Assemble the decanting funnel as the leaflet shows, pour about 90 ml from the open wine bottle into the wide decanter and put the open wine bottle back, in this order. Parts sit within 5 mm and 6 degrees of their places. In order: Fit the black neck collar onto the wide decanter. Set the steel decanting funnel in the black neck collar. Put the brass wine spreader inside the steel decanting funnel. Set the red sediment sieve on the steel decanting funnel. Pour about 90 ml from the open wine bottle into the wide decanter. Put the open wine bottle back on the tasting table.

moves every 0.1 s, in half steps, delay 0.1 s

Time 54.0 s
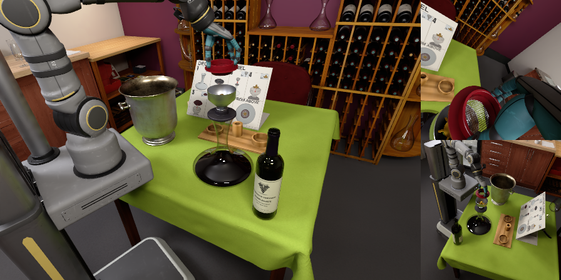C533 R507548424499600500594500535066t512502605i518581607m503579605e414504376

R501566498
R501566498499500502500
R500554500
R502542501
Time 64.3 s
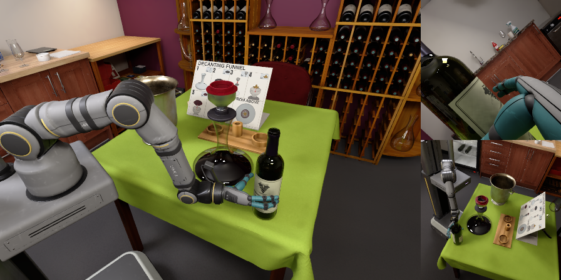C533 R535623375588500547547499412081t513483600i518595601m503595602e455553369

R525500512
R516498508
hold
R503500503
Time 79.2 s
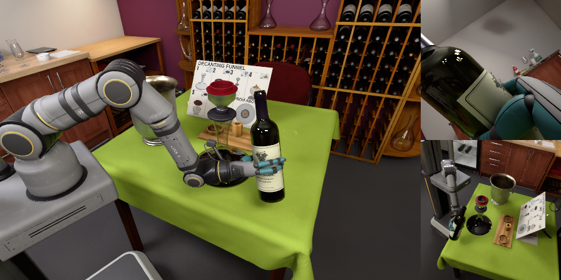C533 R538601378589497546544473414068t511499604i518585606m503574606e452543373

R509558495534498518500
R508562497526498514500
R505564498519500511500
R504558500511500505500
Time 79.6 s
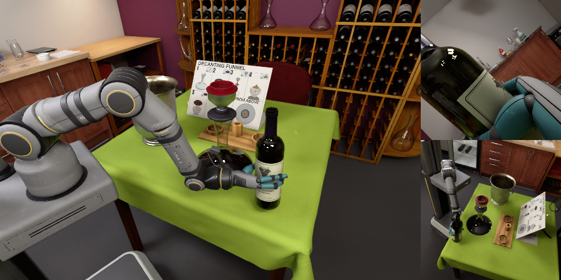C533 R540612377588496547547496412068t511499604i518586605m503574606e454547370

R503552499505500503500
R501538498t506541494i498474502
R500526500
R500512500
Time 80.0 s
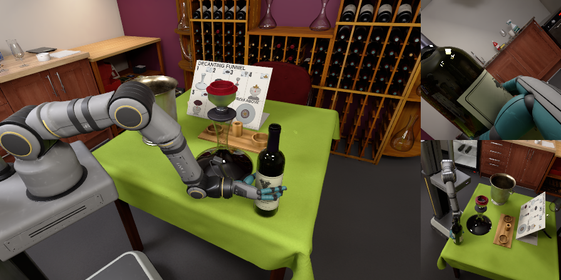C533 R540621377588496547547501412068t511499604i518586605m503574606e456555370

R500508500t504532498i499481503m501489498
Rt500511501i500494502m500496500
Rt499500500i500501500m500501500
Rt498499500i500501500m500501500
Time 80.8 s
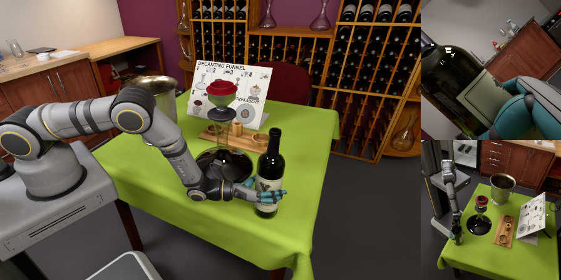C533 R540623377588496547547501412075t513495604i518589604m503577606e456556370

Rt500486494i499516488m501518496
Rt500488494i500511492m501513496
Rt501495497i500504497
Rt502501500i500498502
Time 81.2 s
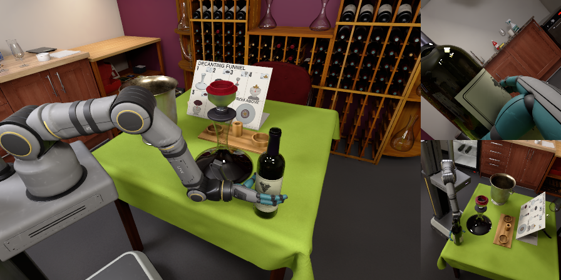C533 R540623377588496547547501412081t512482600i518602595m503594603e456556370

Ri500495504
Ri500495504
Rt499501501i500495504
Ri500496503
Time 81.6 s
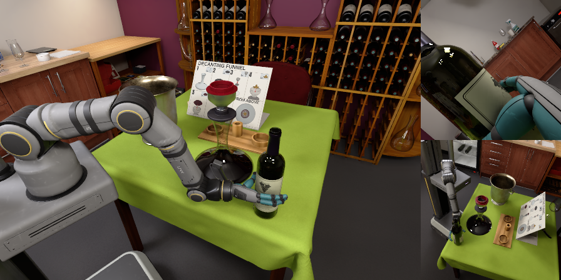C533 R540623377588496547547501412081t514483600i518600598m504596602e456556370

hold
hold
Ri500499500
hold
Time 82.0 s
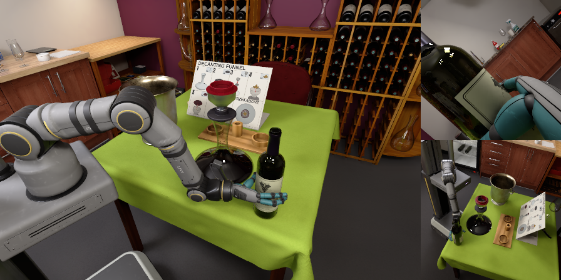C533 R540623377588496547547501412081t513483600i518596601m504596602e456556370

hold
R496500498
R489500495
R479500488
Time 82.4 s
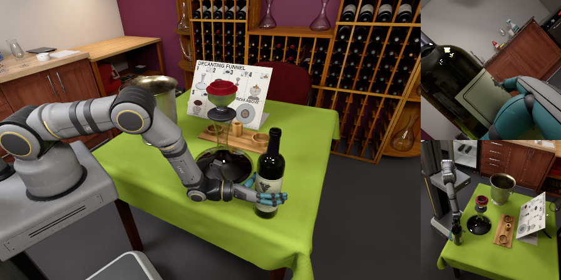C533 R540623377588496547547501412081t513483600i518595601m504596602e456556370

R466500482
R452498475
R437496469e494476493
R423492462
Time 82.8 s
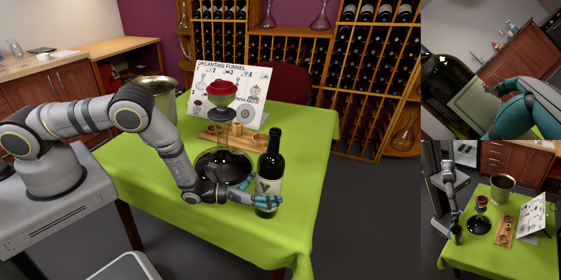C533 R535623374588496546547501412081t513483600i518595601m504596602e456554369

R413486455
R413484455
R420482459
R440486468
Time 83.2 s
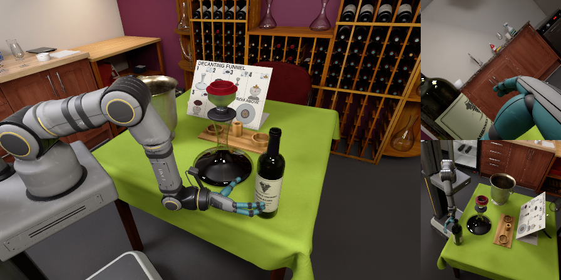C533 R521622367588496547547501412081t513483600i518595601m504596602e454549366

R459490479
R479494488
hold
R498498499
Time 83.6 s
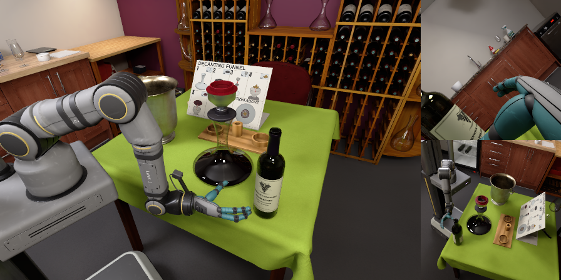C533 R513620363588496546547501412081t513483600i518595601m504596602e453546364

hold
hold
hold
hold
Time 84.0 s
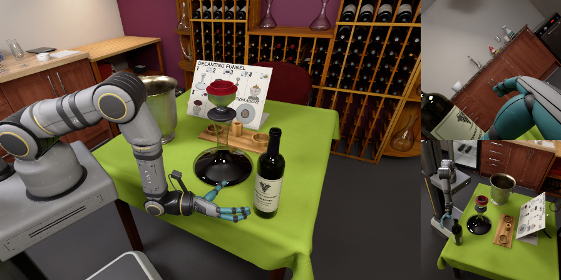C533 R513619362588496547547501412081t513483600i518595601m504596602e453546364

hold
hold
hold
hold
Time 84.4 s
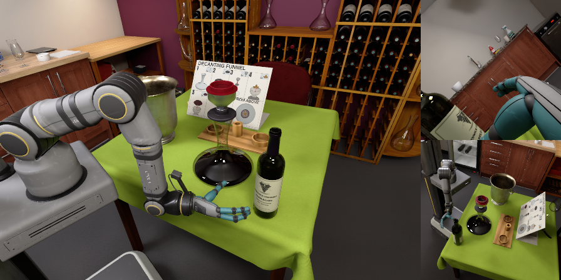C533 R513619362588496547547501412081t513483600i518595601m504596602e453546364

hold
hold
hold
hold
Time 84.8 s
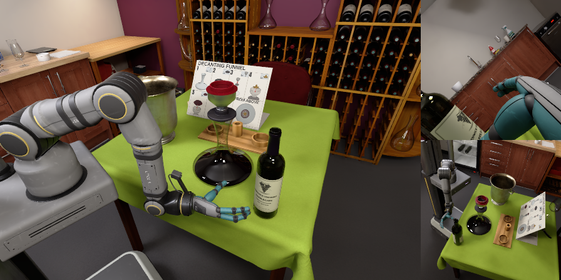C533 R513620362588496547547501412081t513483600i518595601m504596602e453546364

hold
hold
hold
hold
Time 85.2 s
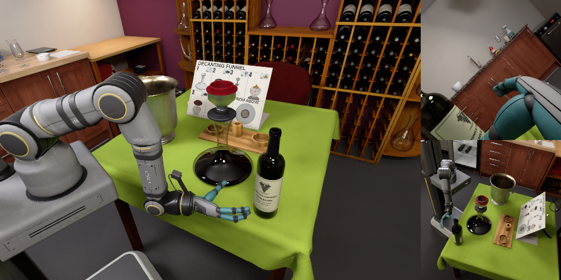C533 R513620362588496547547501412081t513483600i518595601m504596602e453546364

done
